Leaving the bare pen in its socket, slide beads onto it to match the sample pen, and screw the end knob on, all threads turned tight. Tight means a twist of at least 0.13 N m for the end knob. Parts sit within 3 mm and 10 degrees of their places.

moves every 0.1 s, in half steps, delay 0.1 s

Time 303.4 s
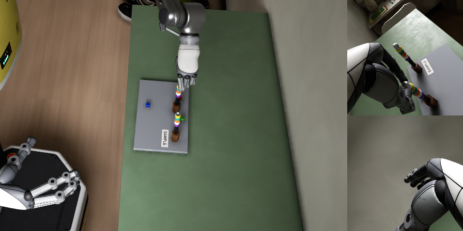C553 R459720384563493577577504437104t509490633i525612635m507613635r489613631e374803375 L535822520500600500497500600004t517463622i519435624m507451568r489453560e484746611

Lt499507499i499493499m500501504r500501503
Lt499506500i499495500m500502507r500503506
Lt499503500m500502508r500503507
Lm499500506r500502507
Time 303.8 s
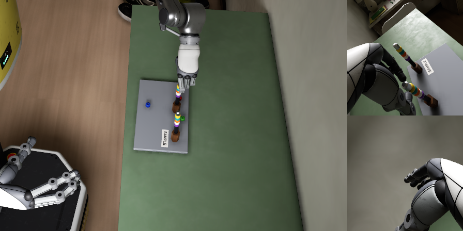C553 R459720384563493577577504437104t509490633i525612635m507613635r489613631e374803375 L535822520500600500497500600012t516469622i518429624m507453573r489455565e484746611

Lm499500505
Lr500500503
Lm500500502
hold
L499498502t500501500i500499499
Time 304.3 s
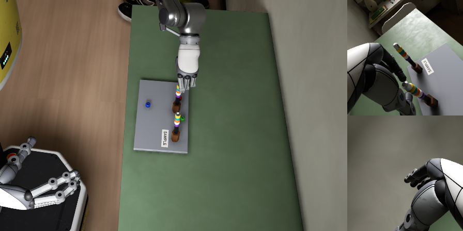C553 R459720384563493577577504437104t509490633i525612635m507613635r489613631e374803375 L535822520500600500497500600012t516469622i518429624m507453579r489457571e484746611

L503490503501494504500t499505500i499495499
L509478503499486508500t499508500i499493500
L509456503498478512500i499494500
L504440506497472514500
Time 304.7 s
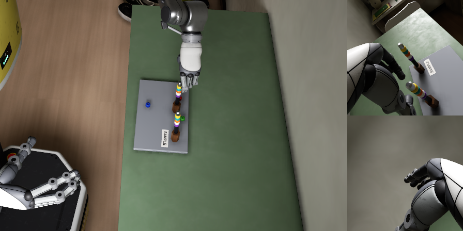C553 R459720384563493577577504437104t509490633i525612635m507613635r489613631e374803375 L536818521495600499488500599022t515476622i517422624m507453580r489457571e485744612

L486440510497470516500
L466450514496470518500
L456460517494468517500
L454466516494468517500
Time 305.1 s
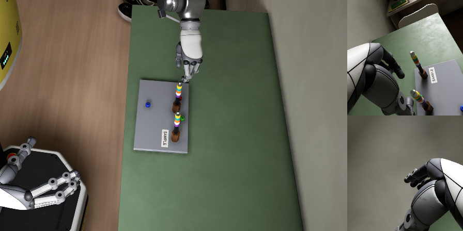C553 R459720384563492577577504437104t509490633i525612635m507613635r489613631e374803375 L532808522485599495469500595024t515477622i517421624m507453580r489457571e482739616

L454472516492470516500
L454476516492470516500
L453478516490470516500
L451480515490468516500e460480537
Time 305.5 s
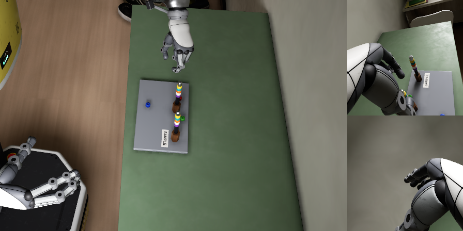C553 R459720384563493577577504437104t509490633i525612635m507613635r489613631e374803375 L522802525476596486448500585024t515477622i517421624m507453580r489457571e474735624

L448480516489470515500
L447480514489472513500
L454486512490478509500
L463490509493484508500
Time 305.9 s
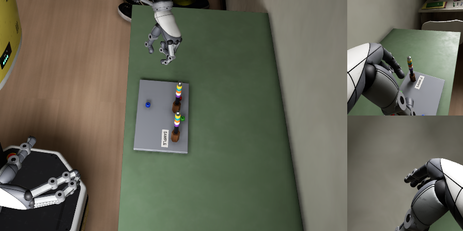C553 R459720384563493577577504437104t509490633i525612635m507613635r489613631e374803375 L512798527472592473431500572024t515477622i517421623m507453580r489457571e465731632

L479496506496492505500
hold
hold
hold
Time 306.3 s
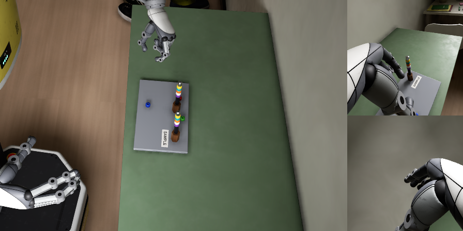C553 R459720384563493577577504437104t509490633i525612635m507613635r489613631e374803375 L508797528471591469427500569024t515477622i517421623m507453580r489457571e461731635

hold
hold
hold
hold
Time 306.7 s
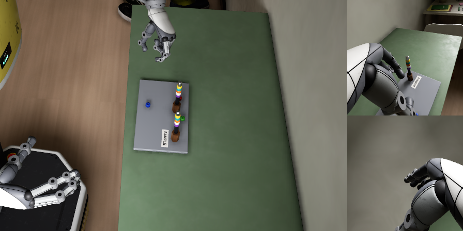C553 R459720384563493577577504437104t509490633i525612635m507613635r489613631e374803375 L508797528471591469427500569024t515477622i517421623m507453580r489457571e461731635

hold
hold
hold
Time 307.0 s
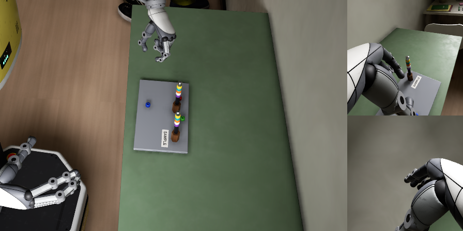C553 R459720384563493577577504437104t509490633i525612635m507613635r489613631e374803375 L508797528471591469427500569024t515477622i517421623m507453580r489457571e461731635

L497498501
done
